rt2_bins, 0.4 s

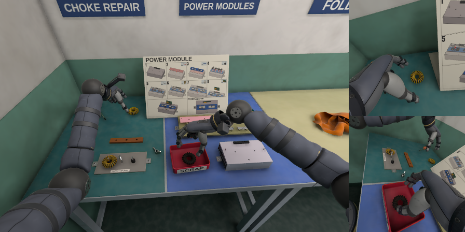R 520 -17 897, -24 21 -95, 42 90 9, 61, tips 16 9 124, 24 84 126, 7 84 126, -10 40 62, -22 40 56. L 748 294 918, 23 -34 -91, -90 -43 -7, 88, tips 15 5 125, 24 -98 126, 7 -98 126, -10 -40 66, -21 -39 59. Base. Camera 135 7 1386, 75 6 -66, 8 -100 0

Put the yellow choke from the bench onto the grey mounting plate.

0 127 125 152 164 102 125 95 128 128 128 128 128 128 128 128 128 128 128 130 128 127 129 163 119 100 108 116 146 21 128 128 128 128 128 128 128 128 128 128 128 128 128 128 128 128 128 128
